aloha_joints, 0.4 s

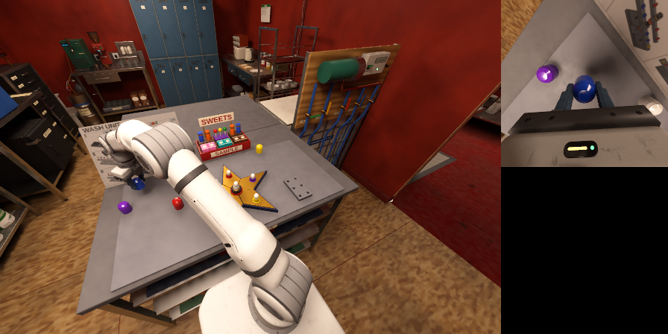R joints -29 46 68 3 60 -21, 661 342 978, 8 9 -99, 76 -65 0, 40. Torso joints 492. Base. Camera -2 114 1529, 66 -32 -68, -44 -90 0
[-0.505, 0.796, 1.191, 0.046, 1.043, -0.374, 0.37, 0.492, 0.000, 0.000, 0.000]

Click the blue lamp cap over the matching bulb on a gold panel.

[-0.438, 0.543, 1.595, 0.047, 0.903, -0.416, 0.27, 0.492, 0.000, 0.000, 0.000]
